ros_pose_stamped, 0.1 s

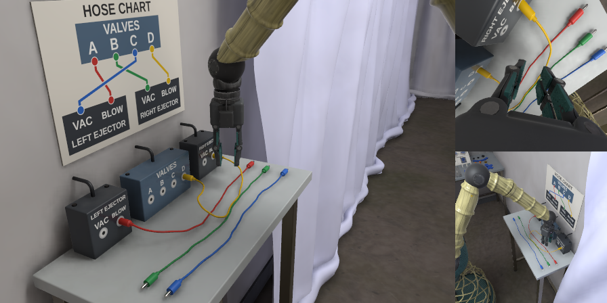R 706 -299 988, 0 1 -100, -93 -38 -1, 32. Camera 305 540 1384, 40 -83 -38, -91 -42 -2
pose: {position: {x: 0.7058, y: -0.2991, z: 0.9878}, orientation: {x: -0.830, y: 0.558, z: 0.002, w: 0.005}}
gripper: {position: 0.0319}

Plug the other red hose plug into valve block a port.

pose: {position: {x: 0.7021, y: -0.3432, z: 0.9805}, orientation: {x: -0.784, y: 0.621, z: 0.000, w: -0.001}}
